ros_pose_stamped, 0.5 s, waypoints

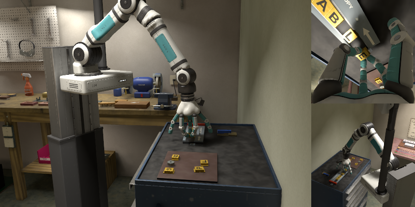R 594 124 48, 5 3 -100, 51 -86 0, 22, tips 0 -19 145, 88 -29 145, 10 17 145, -10 16 145, -90 -29 145. Camera 1315 -916 475, -64 73 -22, 75 66 -3
pose: {position: {x: 0.5943, y: 0.1244, z: 0.0479}, orientation: {x: -0.964, y: -0.265, z: -0.028, w: 0.006}}
gripper: {position: 0.0223}
thumb: {thumb_x: 0.0000, thumb_y: -0.0186, thumb_z: 0.1451}
index: {index_x: 0.0885, index_y: -0.0292, index_z: 0.1448}
middle: {middle_x: 0.0101, middle_y: 0.0166, middle_z: 0.1449}
ring: {ring_x: -0.0102, ring_y: 0.0164, ring_z: 0.1455}
little: {little_x: -0.0898, little_y: -0.0293, little_z: 0.1446}

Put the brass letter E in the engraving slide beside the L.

pose: {position: {x: 0.5927, y: 0.1278, z: 0.0339}, orientation: {x: -0.964, y: -0.263, z: -0.028, w: 0.009}}
gripper: {position: 0.0075}
thumb: {thumb_x: 0.0000, thumb_y: 0.0098, thumb_z: 0.1242}
index: {index_x: 0.0886, index_y: -0.0293, index_z: 0.1447}
middle: {middle_x: -0.0005, middle_y: -0.0073, middle_z: 0.1289}
ring: {ring_x: 0.0008, ring_y: -0.0106, ring_z: 0.1265}
little: {little_x: -0.0901, little_y: -0.0294, little_z: 0.1447}
